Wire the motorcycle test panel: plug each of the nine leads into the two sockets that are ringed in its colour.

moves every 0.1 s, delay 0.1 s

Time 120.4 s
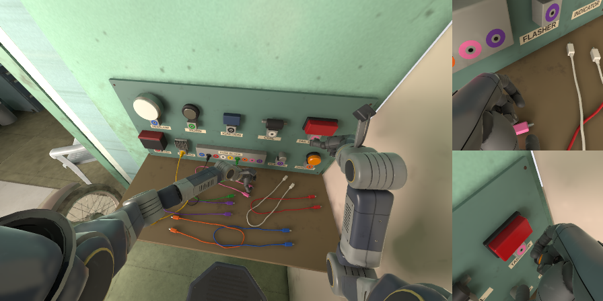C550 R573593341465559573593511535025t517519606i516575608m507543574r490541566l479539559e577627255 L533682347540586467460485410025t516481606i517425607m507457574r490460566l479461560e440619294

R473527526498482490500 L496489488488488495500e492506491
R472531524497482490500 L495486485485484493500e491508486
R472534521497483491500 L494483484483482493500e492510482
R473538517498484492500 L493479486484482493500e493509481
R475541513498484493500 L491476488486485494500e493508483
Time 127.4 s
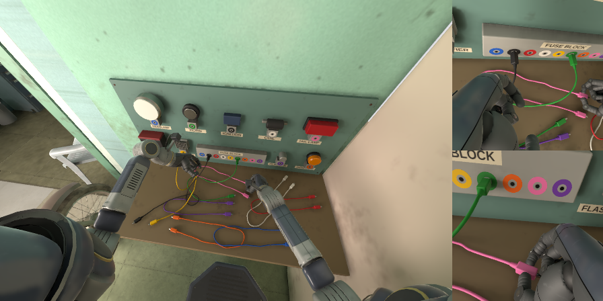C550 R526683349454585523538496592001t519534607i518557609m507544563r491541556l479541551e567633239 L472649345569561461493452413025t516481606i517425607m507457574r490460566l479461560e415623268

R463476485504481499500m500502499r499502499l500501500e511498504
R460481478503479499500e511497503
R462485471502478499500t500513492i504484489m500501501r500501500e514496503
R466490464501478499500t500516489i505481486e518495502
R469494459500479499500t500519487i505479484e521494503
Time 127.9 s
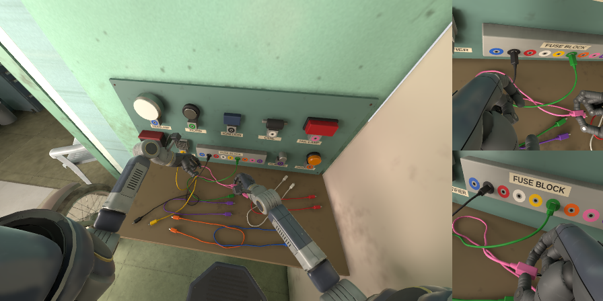C550 R507672339449585511504490599002t519534606i518557608m507545562r490543555l478542550e572632240 L472649345569561461493452413025t516481606i517425607m507457574r490460566l479461560e415623268

R474498456499480499500t501522485i506477481e525491505
R479501453498480498500t501524482i506475478
R485503451497481498500t502527480i507473476
R488505450496483499500
R492510453495485499500
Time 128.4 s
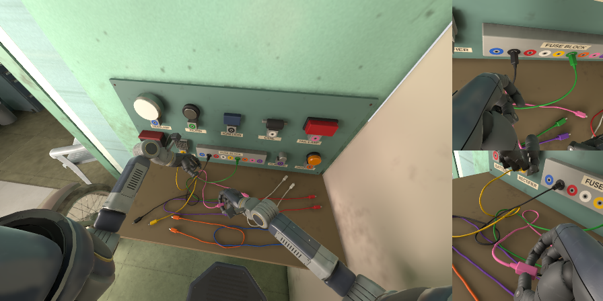C550 R493672315452587490467492594002t519534607i519557609m507546562r490543555l478542550e585627242 L472649345569561461493452413025t516481606i517425607m507457574r490460566l479461560e415623268

R495514458495487499500i507472475
R498518468496490499500
R499521478497493499500t501523483i506475479
R500523488t500519486i505478483m500500498r500501499l500501499
R500521495t499515489i504481486m500501498r500501498
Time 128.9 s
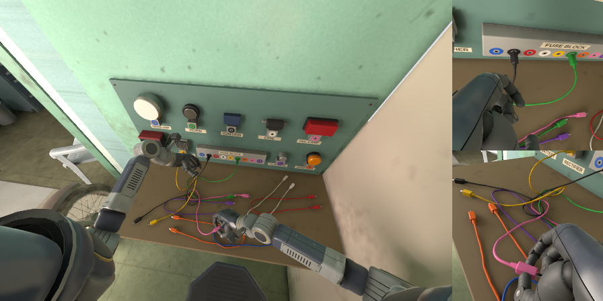C550 R491680295457587474448500585002t519534607i518557609m507546562r490543555l478542550e593622246 L472649345569561461493452413025t516481606i517425607m507457574r490460566l479461560e415623268

R500517499t498511492i503485490m500500499r500501499
R500512499
R500508499
R500505499m500500501r500500501l501499501
hold
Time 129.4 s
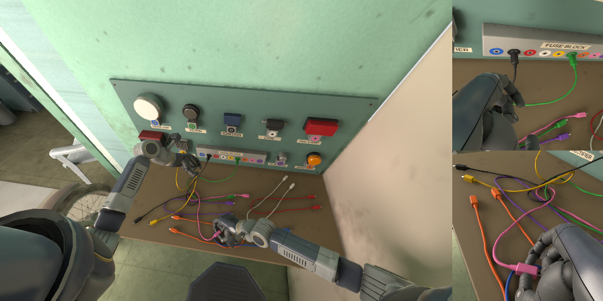C550 R491689293458587473447500585002t518534606i519557609m507546561r490544554l478543549e592623247 L472649345569561461493452413025t516481606i517425607m507457574r490460566l479461560e415623268

Rt502514492i503483489
hold
hold
Rt501512494i502486491m500499502r500499501l500500501
Rt500502499i500498496m500499505r499500503l501499503
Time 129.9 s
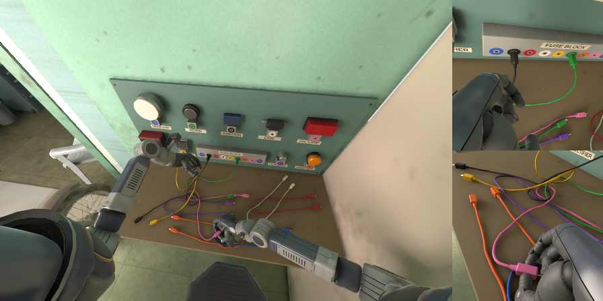C550 R491689294457587474447500585002t518534606i519557609m507546562r490544555l478542550e592623247 L472649345569561461493452413025t516481606i517425607m507457574r490460566l479461560e415623268

Rt499491500i499512498m500498510r500497508l500499505
Rt499486500i497517499m499500508r500498506l501498508
Rt499485500i497518500m499500506
Rt499492500i498509500m500500504r500500502
Ri499502500r500500502
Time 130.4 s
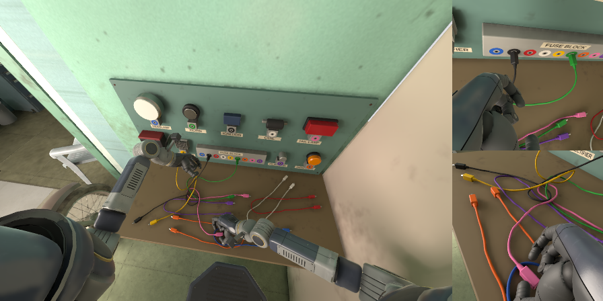C550 R491689294457587474447500585022t517522606i517572607m506544572r490541563l479540558e592623247 L472649345569561461493452413025t516481606i517425607m507457574r490460566l479461560e415623268

Rr500500502l500499501
Rr500500502
hold
Rr500499501
hold
R500497499
R501494499
R502491500
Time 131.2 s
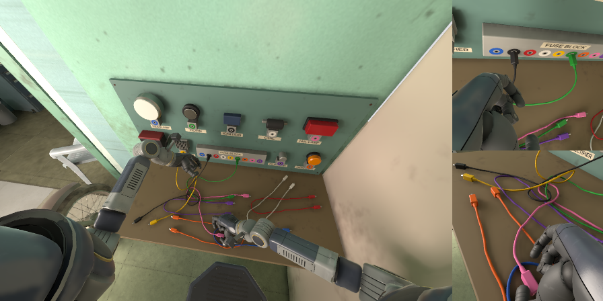C550 R491689294458587473447500585025t516519606i516574607m506544574r490540566l478539560e592623247 L472649345569561461493452413025t516481606i517425607m507457574r490460566l479461560e415623268

R503490500
R506488502
R510487505
R511488506
R509490505
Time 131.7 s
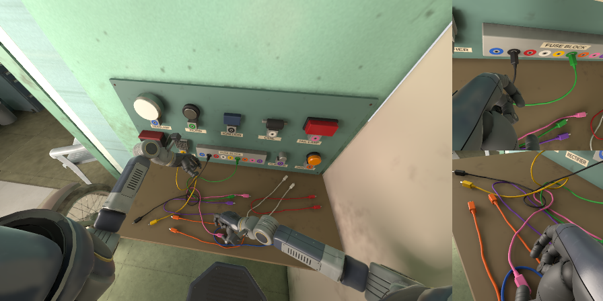C550 R494683295458587474448500585025t516519606i516574607m506544574r490540566l478539560e595621248 L472649345569561461493452413025t516481606i517425607m507457574r490460566l479461560e415623268

R506494503
hold
hold
hold
L495498498500499500500
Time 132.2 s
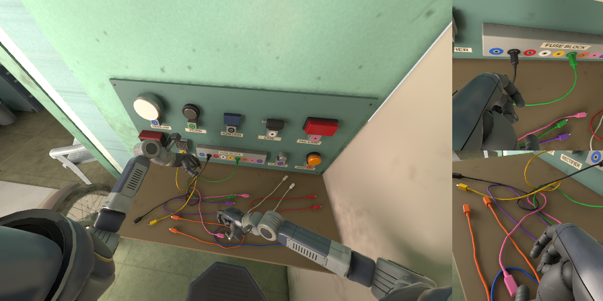C550 R496681297458587474447500585025t516519606i516574607m506544574r490540566l478539560e598618249 L472649345569561461493452413025t516481606i517425607m507457574r490460566l479461560e415623268

L488496496500498501500
L478492494500495502500
L468489492499493502500
L460487490499492503500e490498485
L455486489499491504500
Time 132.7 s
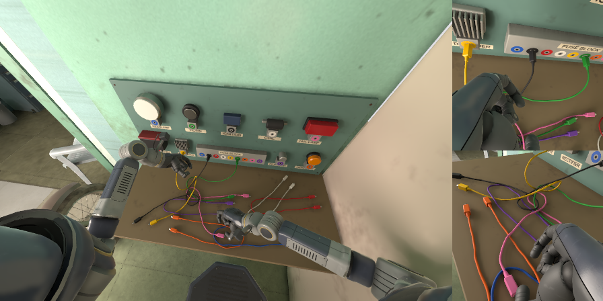C550 R496681297457587473447500585025t516519606i516574607m506544574r490540566l478539560e597618249 L461645343571562467502451413025t516481606i517425607m507457574r490460566l479461560e414623263

L452485489498491504500
L452484489498491503500
L453484489499491503500
L454485489499491504500e486492489
L453485488498491504500
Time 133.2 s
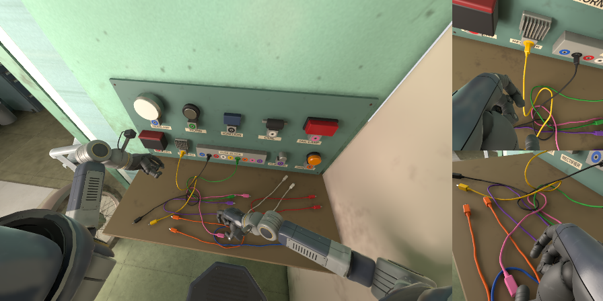C550 R496680297458587473447500585025t516519606i516574607m506544574r490540566l478539560e598618249 L435637338571567478521450416025t516481606i517425607m507457574r490460566l479461560e409622255

L453485488498490504500
L453485489498490503500
L453485489499491503500
L454484489499491504500e483486492
L455485489498491504500e483484493
